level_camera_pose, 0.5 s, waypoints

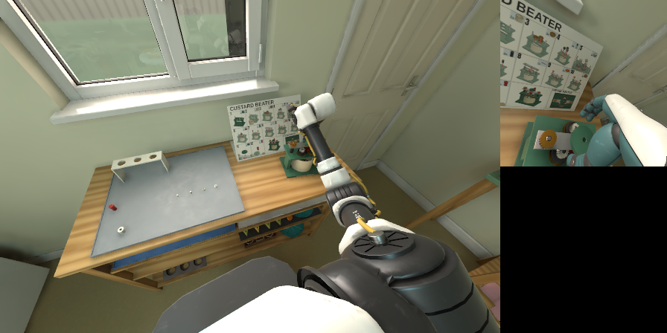R 249 474 624, 0 100 1, 25 -1 97, 64, tips 15 7 124, 23 86 125, 6 86 125, -10 40 66, -22 39 60. Base. Head -25 48. Camera 1542, 0 75 67, 100 0 0
R562619406500600501525499597064t500500500i500500500m500500500r500500500l500500500 B500500500 E500500

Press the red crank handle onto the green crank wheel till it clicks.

R563618406500600501526499597064 B503532543
